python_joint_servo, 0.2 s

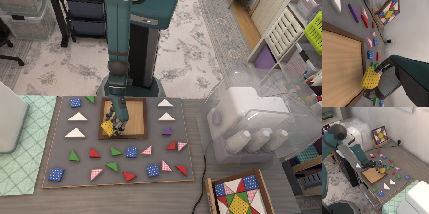R joints -12 49 115 -32 -45, 612 105 72, 38 -36 -85, 68 73 0, 38, tips 15 10 124, 15 82 125, 6 44 69. Torso joints 642. Base. Camera 936 280 782, -56 -1 -83, -23 96 14
arm.servo_j([-0.213, 0.864, 2.006, -0.554, -0.791])
arm.gripper.move(0.038)
arm.move_thumb(0.015, 0.010, 0.124)
arm.move_index(0.015, 0.082, 0.125)
arm.move_middle(0.006, 0.044, 0.069)
torso.move(0.642)
base.move(0.000, 0.000, 0.000)

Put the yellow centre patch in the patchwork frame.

arm.servo_j([-0.259, 0.825, 2.152, -0.650, -0.787])
arm.gripper.move(0.023)
arm.move_thumb(0.015, 0.014, 0.124)
arm.move_index(0.015, 0.078, 0.125)
